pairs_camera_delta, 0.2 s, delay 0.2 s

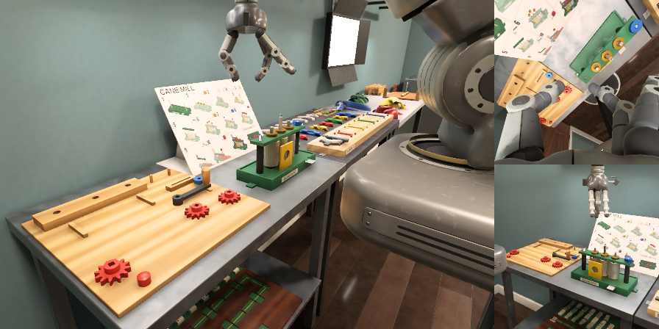R 0 -260 840, 1 93 37, 100 -1 -1, 43, tips 0 -34 175, 30 123 159, 0 32 178, -30 124 158. Base. Camera 384, 0 -93 -37

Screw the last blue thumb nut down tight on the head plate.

position x=-67 y=+37 z=-36 rotation rx=-0.3 ry=-16.1 rz=-6.1 grip=+1 thumb thumb_x=+0 thumb_y=-1 thumb_z=+0 index index_x=+0 index_y=+2 index_z=-2 middle middle_x=+0 middle_y=-1 middle_z=+0 ring ring_x=+0 ring_y=+1 ring_z=-1
